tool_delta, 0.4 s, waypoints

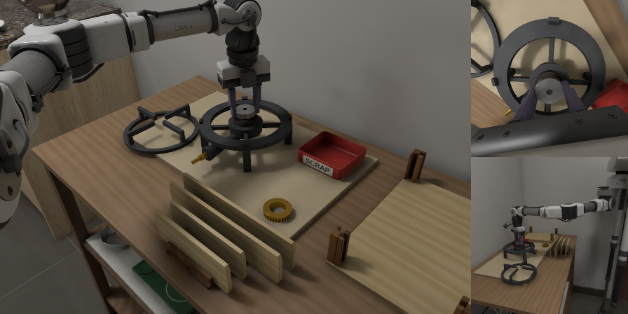R 0 454 814, 0 100 0, 96 0 28, 46. Base. Camera 1329, -3 59 81, 100 5 0

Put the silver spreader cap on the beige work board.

R500500500500500435490 B500500500
